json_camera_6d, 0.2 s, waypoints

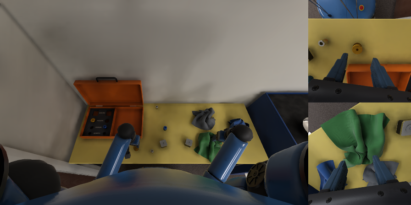R 387 225 752, 4 41 91, -96 -24 16, 58. L -127 252 769, 0 54 84, -98 -15 10, 53. Base. Head 0 57. Camera 887, 0 -54 -84
{"right": {"position": [0.387, 0.225, 0.752], "rotation": [-0.287, 0.877, -0.385, -0.957, -0.244, 0.156], "gripper": 0.058}, "left": {"position": [-0.127, 0.252, 0.769], "rotation": [-0.182, 0.826, -0.533, -0.983, -0.153, 0.098], "gripper": 0.053}, "base": [0.000, 0.000, 0.000], "head": [0.000, 1.001]}

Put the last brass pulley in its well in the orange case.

{"right": {"position": [0.387, 0.225, 0.753], "rotation": [-0.281, 0.878, -0.387, -0.959, -0.240, 0.152], "gripper": 0.058}, "left": {"position": [-0.124, 0.264, 0.786], "rotation": [-0.190, 0.825, -0.532, -0.982, -0.160, 0.102], "gripper": 0.053}, "base": [0.000, 0.000, 0.000], "head": [-0.001, 1.001]}
